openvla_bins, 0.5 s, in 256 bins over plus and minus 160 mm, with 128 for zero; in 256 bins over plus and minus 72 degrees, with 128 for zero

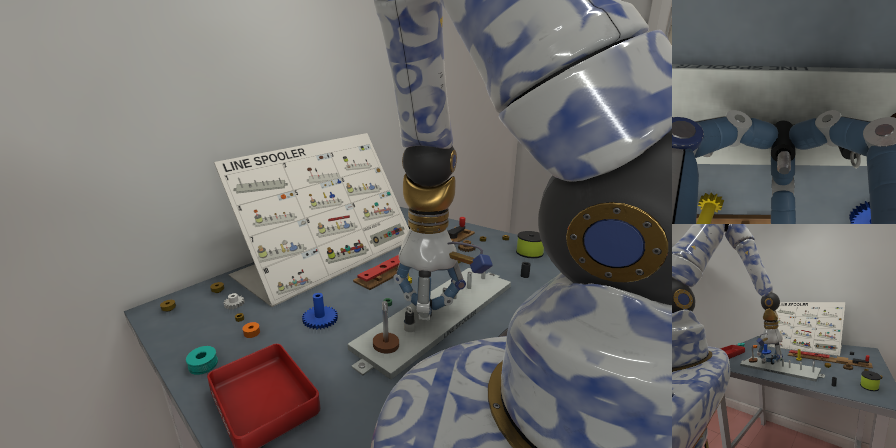R 151 144 620, 7 94 35, -98 13 -16, 11, tips 0 -14 132, 12 7 131, -11 6 131. Base. Camera 1185, -8 -94 -35

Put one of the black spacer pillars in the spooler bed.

128 129 128 128 128 128 0 128 124 130 133 131 131 123 131 131 128 128 128
